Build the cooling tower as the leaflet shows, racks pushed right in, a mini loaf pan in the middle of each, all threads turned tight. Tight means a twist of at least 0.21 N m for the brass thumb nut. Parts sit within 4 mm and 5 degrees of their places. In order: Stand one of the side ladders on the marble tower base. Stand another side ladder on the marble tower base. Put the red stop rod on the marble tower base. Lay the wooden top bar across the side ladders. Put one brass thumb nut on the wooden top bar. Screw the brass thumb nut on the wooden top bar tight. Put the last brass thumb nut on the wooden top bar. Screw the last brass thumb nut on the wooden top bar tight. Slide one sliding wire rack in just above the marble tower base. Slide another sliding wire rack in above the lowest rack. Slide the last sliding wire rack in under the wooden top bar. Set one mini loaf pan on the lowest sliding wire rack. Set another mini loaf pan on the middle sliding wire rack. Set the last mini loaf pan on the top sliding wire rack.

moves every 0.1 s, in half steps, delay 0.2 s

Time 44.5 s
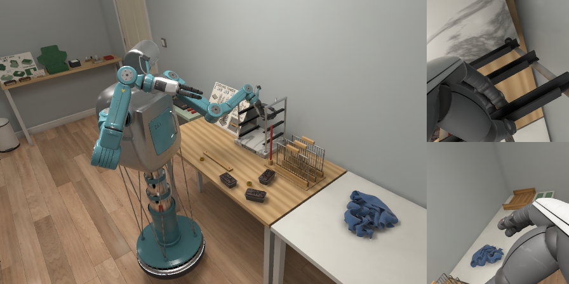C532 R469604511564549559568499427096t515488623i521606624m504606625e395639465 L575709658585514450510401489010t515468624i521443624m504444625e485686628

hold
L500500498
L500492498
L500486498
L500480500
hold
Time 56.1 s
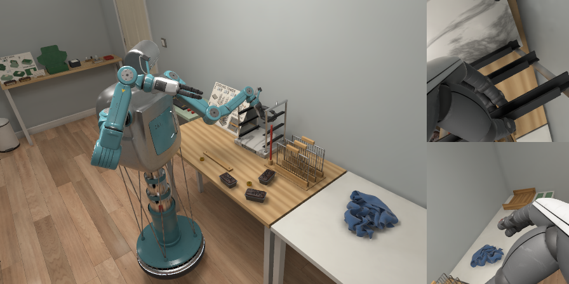C532 R469604511564549559568499427096t515488623i521606624m504606625e395639465 L576714657585518451512402486010t516466624i521441625m504442626e482691631

Lt500501500i500499500m500499500
Lt500502500i500498500m500498500
Lt500502500i500498500m500498500
Lt500506500i500494500m500493500
Lt500510500i500490500m500488500
Lt500508500i500491500
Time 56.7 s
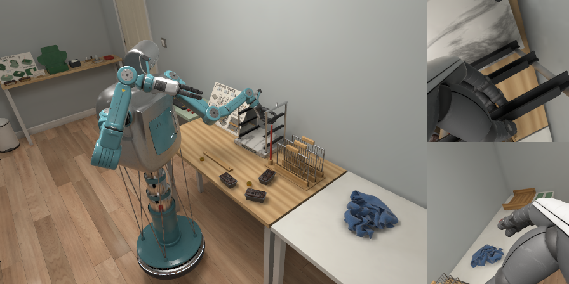C532 R469604511564549559568499427096t515488623i521606624m504606625e395639465 L576716657585518451512402486016t515470624i521438625m504439626e482691631

hold
Lm500498499
hold
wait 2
L490494512507500507500
L480484524517500513500
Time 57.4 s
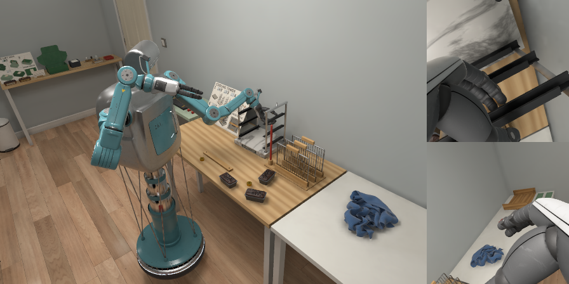C532 R469604511564549559568499427096t515488623i521606624m504606625e395639465 L576716657585518451512402486036t515478624i521428625m504427625e482691631

L477468529522500518500
L478454524524500520500
L482438522524500522500
L485430519524500522500
L488436514522500518500
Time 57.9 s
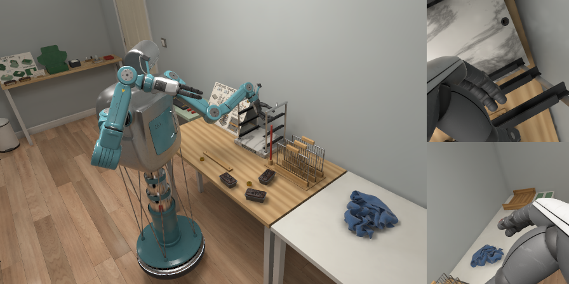C532 R469604511564549559568499427096t515488623i521606624m504606625e395639465 L571710663582535455524407472036t515478624i521428625m504427625e483690632

L492450512517500515500
L495472505510500508500
L498490502
hold
hold
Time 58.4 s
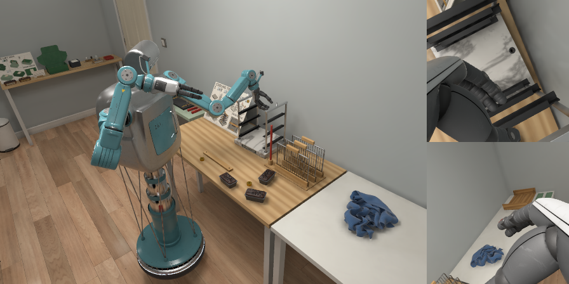C532 R469604511564549559568499427096t515488623i521606624m504606625e395639465 L568697667576554463537418457036t515478624i521428625m504427625e489683635

Lt500501500i500498500
Lt500508502i500490502m500495502
Lt500520502i501482502m501484502
Lt500528499i502473499m502473501
Lt500525497i502476497m502473499
Lt500516497m501481498
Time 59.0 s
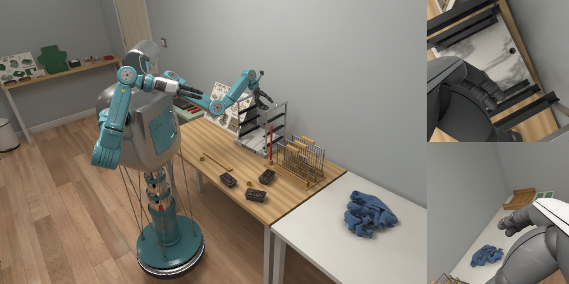C532 R469604511564549559568499427096t515488623i521606624m504606625e395639465 L568697667576554462537418457052t515487626i522418627m504422627e489683635

hold
hold
hold
L500492500509514496500t500496501i500505501m500505500
L498482502521528490500t500493501i500508501m500508500
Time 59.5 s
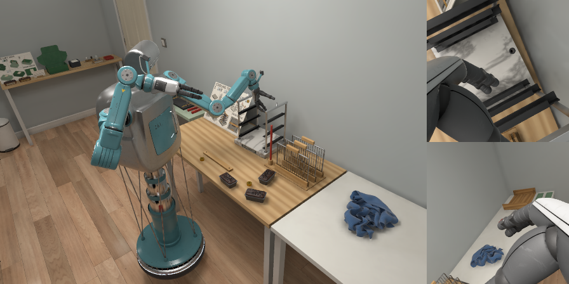C532 R469604511564549559568499427096t515488623i521606624m504606625e395639465 L568697667576553462537418457096t515512623i524394624m506394625e489683635

L498476502528536487500t500492501m500511500
L498476498530540488500t500492500i500507500m500506500
L499476496530542488500t500493500m500505500
L501476494529542491500t500493500i500507500m500507500
L500476490529544491500t500494500i500510500m500512500e495512527
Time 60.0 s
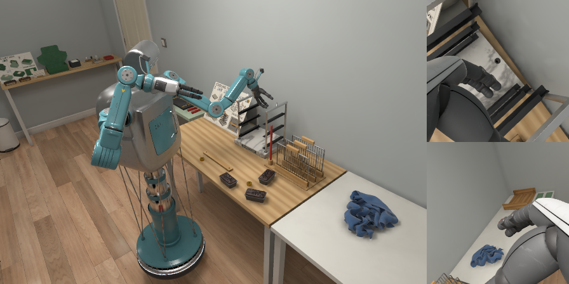C532 R469604511564549559568499427096t515488623i521606624m504606625e395639465 L568692666570556455518425436085t515503624i523403625m506404625e487686637

L499478486529544493500t500492500i500512500m500512500e495512527
L501480482529544493500t500488500i500511500m500510500e496508523
L502480479527544493500t500495500i500501500m500501500
L502482477527544493500t500499500i500501500m500502500
L500484476527544493500t500497500i500505500m500505500
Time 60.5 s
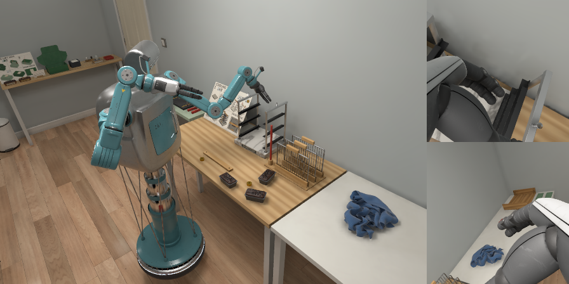C532 R469604511564549559568499427096t515488623i521606624m504606625e395639465 L567687663554565446482446418059t515492624i523418625m506418625e486689644

L501486471527544493500t500491500i500511500m500511500
L501486469527544493500t500488500i500505500m500505500
L502488465528544495500t500496500i500505500m500505500
L501490461528544495500t500497500
L500492457528544495500i500502500m500502500
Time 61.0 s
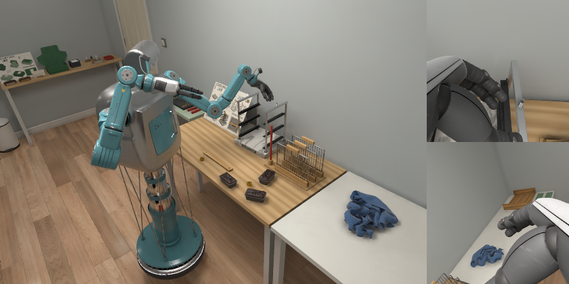C532 R469604511564549559568499427096t515488623i521606624m504606625e395639465 L567683656536576446446469422041t515482624i523426625m506426625e486690648

L500496455526546495500t500492499i500504499m500504499
L500498453526546495500t499500500i500501500m500501500
L499502449526546495500t500494499i500504499m500503499
L498506443526546497500t500502500i500499500m500499500
L497508440526546497500t500501500
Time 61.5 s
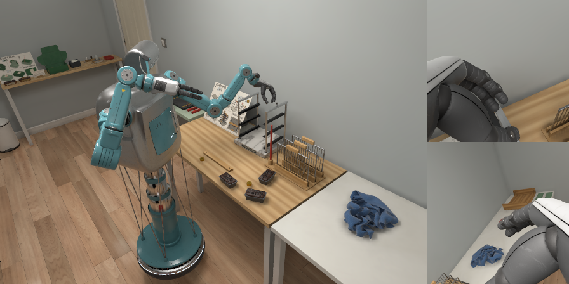C532 R469604511564549559568499427096t515488623i521606624m504606625e395639465 L566682646520587454419488442032t515477624i523429625m506429625e486689651

L499512437526544497500
L499518437524544498500
L499522437524546498500
L497528438524546498500
L497534442524546498500
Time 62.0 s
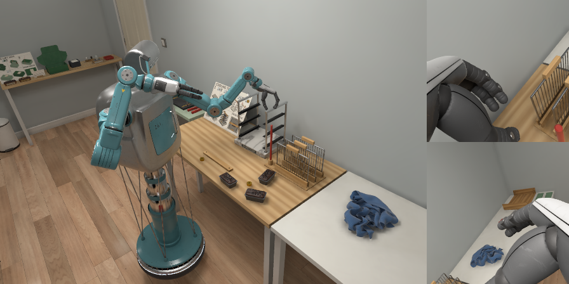C532 R469604511564549559568499427096t515488623i521606624m504606625e395639465 L565685629505596474401501483033t515477624i523429625m506429625e487688650

L497538448524546498500
L497536462522542496500
L498532478518534497500
L498520490510518498500
L500508498504506499500
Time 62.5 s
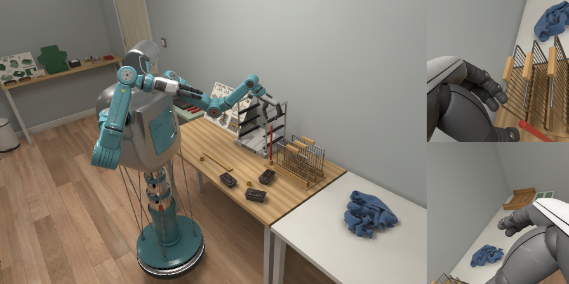C532 R469604511564549559568499427096t515488623i521606624m504606625e395639465 L564694616501600495403502525033t515478624i523429625m506429625e487688648

hold
hold
L502514500
L502528500
L500536500
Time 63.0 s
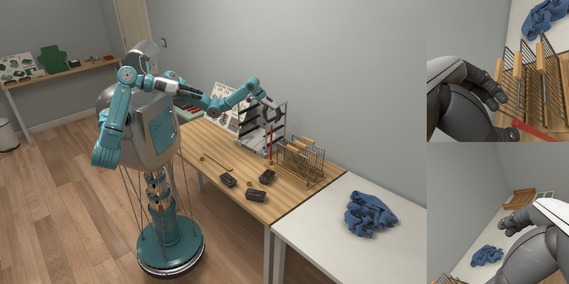C532 R469604511564549559568499427096t515488623i521606624m504606625e395639465 L564696615501600500406501534033t515478624i523429625m506429625e487688649

L500536500
L500536500
L500532500
L500520500
hold
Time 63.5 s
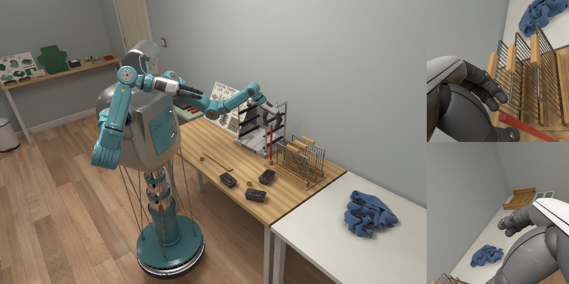C532 R469604511564549559568499427096t515488623i521606624m504606625e395639465 L564705615501600500406501534033t515478624i523429625m506429625e484692650

hold
Lt500498500i500501500m500502500
Lt500496500i500504500m500504500
hold
Lt500496500i500504500m500504500
Lt500497500i500504500m500504500
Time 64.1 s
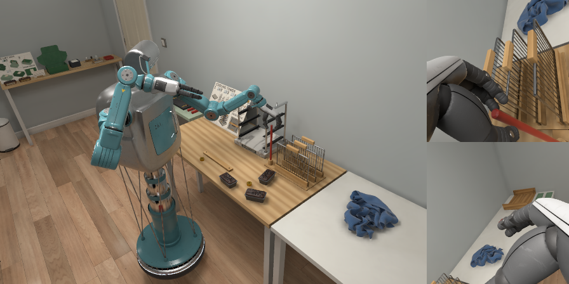C532 R469604511564549559568499427096t515488623i521606624m504606625e395639465 L564708615501600500406501534029t515475624i523431625m506432625e483693650

Lt500497500m500504500
Lt500497500i500504500m500504500
Lt500497500i500504500m500504500
Lt500497500m500504500
Lt500497500i500504500m500504500
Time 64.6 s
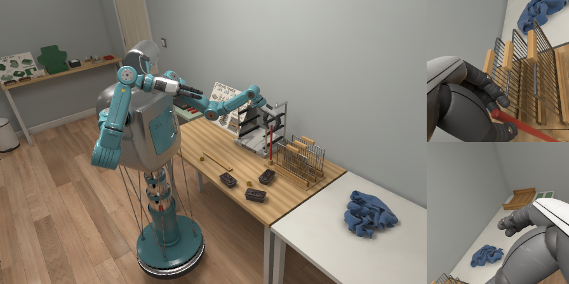C532 R469604511564549559568499427096t515488623i521606624m504606625e395639465 L564708615501600500406501534018t515471624i523437625m506437625e483693650

Lt500496500i500504500m500504500
Li500504500m501504500
Lt500496500i500504500m501504500
Lt500498500i500504500m500502500
Lt500501500i500504500m500499500
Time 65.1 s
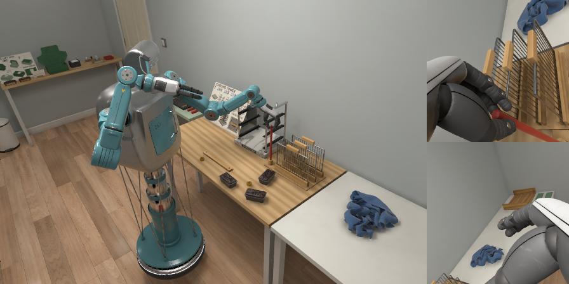C532 R469604511564549559568499427096t515488623i521606624m504606625e395639465 L564708615501600500406501534008t515466624i523443625m506443625e483693650

Li500505500
Lt500498500i500501500m500501500
Lt500493499i500500499m500504499
Lt500493498i500500499
Lm500504499
